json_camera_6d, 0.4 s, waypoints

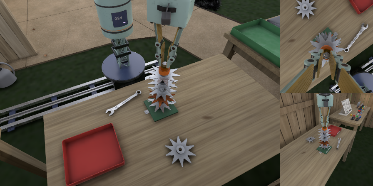R 98 -127 620, 5 61 79, -91 -29 28, 18. Camera 741, -4 -62 -79
{"arm": {"position": [0.098, -0.127, 0.620], "rotation": [-0.406, 0.734, -0.545, -0.913, -0.294, 0.284], "gripper": 0.018}}

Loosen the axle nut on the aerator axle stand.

{"arm": {"position": [0.097, -0.127, 0.620], "rotation": [0.106, 0.780, -0.617, -0.994, 0.108, -0.034], "gripper": 0.029}}
